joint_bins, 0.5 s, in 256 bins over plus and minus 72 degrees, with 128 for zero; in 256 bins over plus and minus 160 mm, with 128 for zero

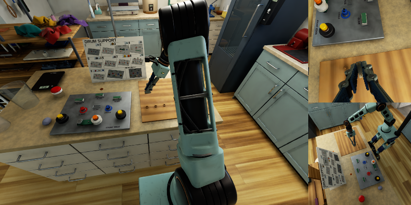R joints -8 37 -20 89 42 70 56, 557 76 107, -5 46 -88, 99 10 0, 13. Torso joints 336. Base. Camera -2 123 610, 66 -10 -74, -15 -99 0

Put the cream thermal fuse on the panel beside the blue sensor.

107 125 130 133 134 114 149 16 129 128 128 128
